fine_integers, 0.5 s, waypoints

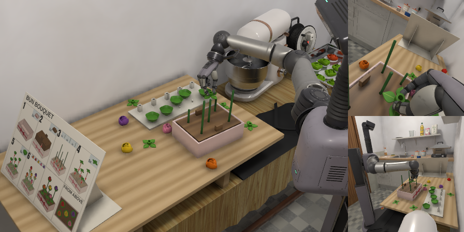R 366 -455 286, -23 30 -93, 80 60 0, 6, tips 13 26 105, 13 53 105, 6 37 56, -8 35 50. Base. Camera 408 902 1167, 6 -80 -59, -100 -9 2
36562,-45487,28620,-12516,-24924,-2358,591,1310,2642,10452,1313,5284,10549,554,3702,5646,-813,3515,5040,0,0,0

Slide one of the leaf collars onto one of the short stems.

34236,-47049,27081,-13917,-24312,-2552,0,1365,3081,10339,1295,4852,10404,551,3707,5665,-810,3514,5049,4,1,1
